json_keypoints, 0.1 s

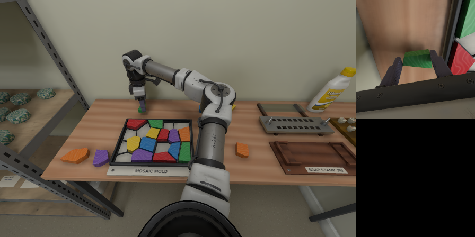R 753 290 52, 1 0 -100, -93 -38 -1, 58. Base. Camera 250 15 502, 69 13 -71, 19 -98 0
{"arm": {"points": [751.7, 289.6, 172.2, 788.5, 304.5, 52.5, 716.6, 275.3, 51.9]}, "base": [0.0, 0.0, 0.000]}

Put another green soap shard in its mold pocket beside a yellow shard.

{"arm": {"points": [712.9, 290.3, 194.2, 747.8, 305.1, 74.5, 679.6, 276.0, 73.9]}, "base": [-0.1, 0.1, 0.000]}
